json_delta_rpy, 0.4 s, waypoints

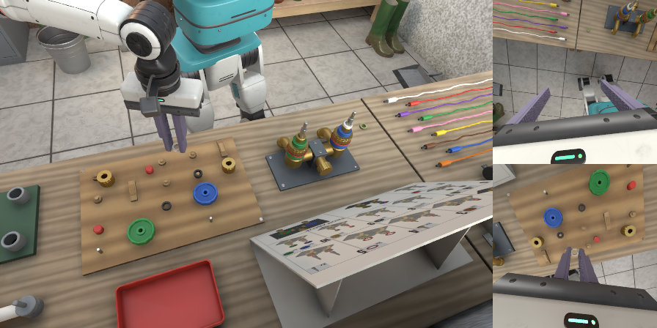R 389 -343 931, 0 0 -100, -65 -76 0, 19. L 341 229 1179, 0 0 -100, 0 -100 0, 128. Base. Camera 771 -459 1429, -43 36 -83, 57 82 6

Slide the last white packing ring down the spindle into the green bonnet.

{"right": {"position": {"x": 82.2, "y": 122.7, "z": 72.6}, "rotation": {"roll": -0.1, "pitch": 0.4, "yaw": 14.0}, "grip": 0.00}, "left": {"position": {"x": 0.2, "y": 0.0, "z": 0.3}}}
